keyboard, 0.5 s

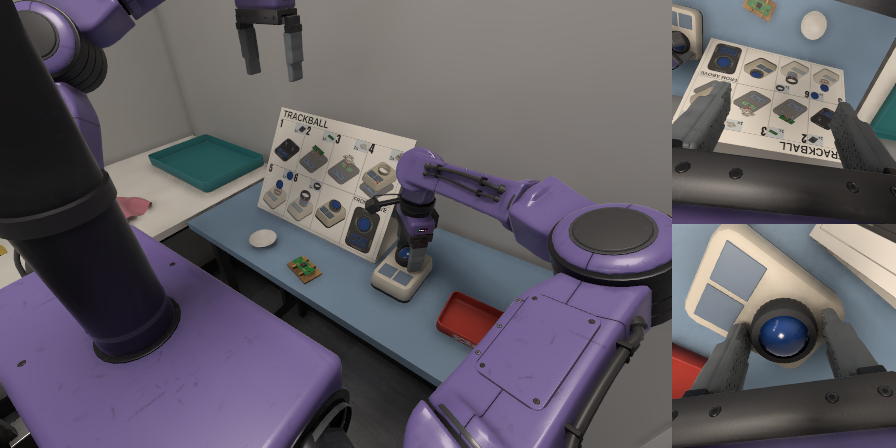R 153 490 522, 0 100 0, -14 0 99, 68. L -117 126 630, 0 100 0, -82 0 57, 94. Base. Camera 1348, -1 61 79, 100 2 0

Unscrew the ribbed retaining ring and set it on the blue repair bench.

R> e7 x19
